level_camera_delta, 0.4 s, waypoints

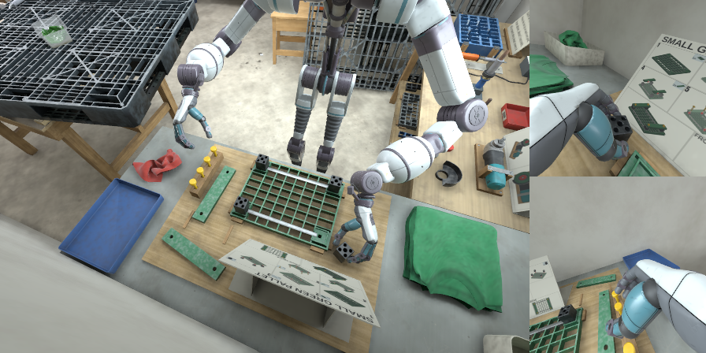R -292 734 636, 46 71 -54, -76 0 -64, 60, tips 22 18 153, 30 98 155, 6 98 155. L 245 888 238, -60 67 -44, -59 0 81, 51, tips 21 -22 153, 30 -93 155, 6 -94 154. Base. Camera 1726, -4 85 53, 100 5 0

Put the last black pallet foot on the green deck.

R500499500t500499500i500500500m500499500 L499501500501500501478t500494500i500505499m500509500 B500500500
